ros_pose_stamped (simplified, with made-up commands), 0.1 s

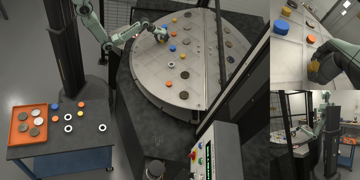R 588 386 935, 26 6 -97, 83 50 25, 36, tips 19 27 149, 31 81 151, 8 82 150, -13 52 68. Base. Camera 841 -1142 2292, -15 56 -81, 92 39 9
pose: {position: {x: 0.5876, y: 0.3863, z: 0.9353}, orientation: {x: 0.492, y: 0.860, z: 0.090, w: 0.097}}
gripper: {position: 0.0359}
thumb: {thumb_x: 0.0190, thumb_y: 0.0266, thumb_z: 0.1485}
index: {index_x: 0.0310, index_y: 0.0810, index_z: 0.1506}
middle: {middle_x: 0.0080, middle_y: 0.0822, middle_z: 0.1499}
ring: {ring_x: -0.0134, ring_y: 0.0517, ring_z: 0.0678}
base: {forward: 0.0000, left: 0.0000, turn_left: 0.000}

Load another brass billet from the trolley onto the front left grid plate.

pose: {position: {x: 0.5821, y: 0.3847, z: 0.9513}, orientation: {x: 0.492, y: 0.861, z: 0.089, w: 0.097}}
gripper: {position: 0.0478}
thumb: {thumb_x: 0.0195, thumb_y: 0.0205, thumb_z: 0.1485}
index: {index_x: 0.0310, index_y: 0.0901, index_z: 0.1501}
middle: {middle_x: 0.0081, middle_y: 0.0908, middle_z: 0.1495}
ring: {ring_x: -0.0134, ring_y: 0.0507, ring_z: 0.0723}
base: {forward: 0.0001, left: 0.0001, turn_left: 0.000}
